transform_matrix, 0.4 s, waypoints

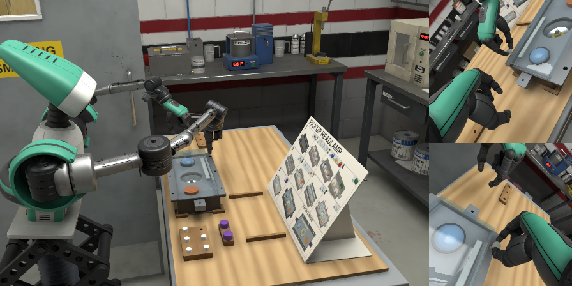R 552 185 110, -1 1 -100, 4 100 1, 4, tips 15 33 124, 16 59 126, 7 45 64, -10 43 56, -22 42 51. L 449 318 136, 1 0 -100, -87 49 -1, 22, tips 15 -21 124, 15 -73 125, 6 -43 74, -10 -40 66, -21 -39 59. Base. Camera 348 -1269 773, 14 91 -40, 99 -17 -3
right matrix: -0.999 0.037 -0.009 0.552 0.037 0.999 0.010 0.185 0.009 0.009 -1.000 0.110; gripper: 0.004; thumb: 0.015 0.033 0.124; index: 0.016 0.059 0.126; middle: 0.007 0.045 0.064; ring: -0.010 0.043 0.056; little: -0.022 0.042 0.051
left matrix: -0.491 -0.871 0.009 0.449 -0.871 0.491 -0.003 0.318 -0.002 -0.009 -1.000 0.136; gripper: 0.022; thumb: 0.015 -0.021 0.124; index: 0.015 -0.073 0.125; middle: 0.006 -0.043 0.074; ring: -0.010 -0.040 0.066; little: -0.021 -0.039 0.059
base: 0.000 0.000 0.000

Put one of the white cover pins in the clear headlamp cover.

right matrix: -0.999 0.037 -0.008 0.552 0.037 0.999 0.010 0.185 0.009 0.010 -1.000 0.101; gripper: 0.000; thumb: 0.016 0.041 0.122; index: 0.017 0.051 0.123; ring: -0.011 0.042 0.056
left little: -0.021 -0.039 0.060
